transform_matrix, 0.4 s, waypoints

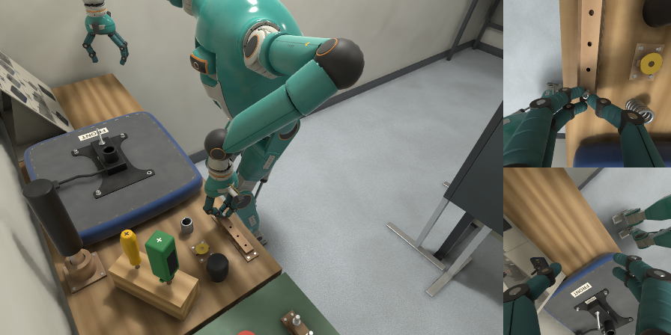R 417 -188 990, 0 -1 -100, -89 46 0, 75, tips 0 -47 145, 12 46 147, -12 46 146. L 297 442 803, 1 0 -100, 99 13 0, 0, tips 0 8 144, 12 -12 147, -12 -6 145. Base. Camera 535 989 1523, -37 -63 -68, -88 48 4
right matrix: -0.461 -0.887 -0.001 0.417 -0.887 0.461 -0.008 -0.188 0.007 -0.003 -1.000 0.990; gripper: 0.075; thumb: 0.000 -0.047 0.145; index: 0.012 0.046 0.147; middle: -0.012 0.046 0.146
left matrix: -0.130 0.992 0.005 0.297 0.992 0.130 0.000 0.442 -0.001 0.005 -1.000 0.803; gripper: 0.000; thumb: 0.000 0.008 0.144; index: 0.012 -0.012 0.147; middle: -0.012 -0.006 0.145
base: 0.000 0.000 0.000

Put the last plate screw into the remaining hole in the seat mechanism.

right thumb: 0.000 -0.047 0.146
left matrix: -0.131 0.991 0.005 0.306 0.991 0.131 -0.001 0.427 -0.001 0.005 -1.000 0.835; thumb: 0.000 0.004 0.142; index: 0.012 -0.005 0.145
base: 0.000 0.001 0.000
